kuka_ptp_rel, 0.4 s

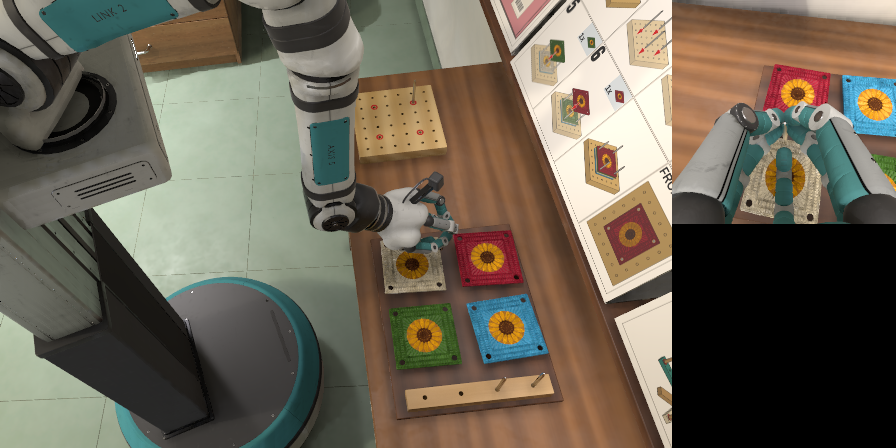R joints 30 60 123 -22 -52 143, 550 -202 931, 76 -11 -64, -60 -51 -62, 25, tips 0 -12 146, 13 -4 147, 7 8 148, -23 31 147, -9 -2 148. Torso joints 888. Camera 242 -611 1755, 14 51 -85, 93 -37 -6

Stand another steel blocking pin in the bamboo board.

PTP_REL {A1 -11.84, A2 -0.22, A3 -0.34, A4 4.06, A5 0.89, A6 0.24}
GRIP(21.8)
